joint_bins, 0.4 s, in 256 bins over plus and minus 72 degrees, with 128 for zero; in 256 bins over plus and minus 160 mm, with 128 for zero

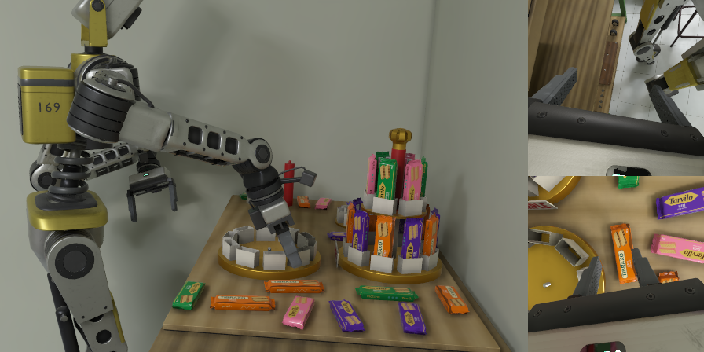R joints 96 108 -117 120 -119 54 38, 326 -493 927, 39 -14 -91, -29 -96 2, 46. L joints -25 7 1 134 48 -105 71, 211 113 859, -5 -62 -78, -82 47 -32, 110. Torso joints 469. Base. Camera -166 -1388 1292, 42 88 -20, 91 -42 4

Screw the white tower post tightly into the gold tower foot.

128 105 145 140 137 157 117 107 128 128 128 128 128 128 128 255 128 128 128 128
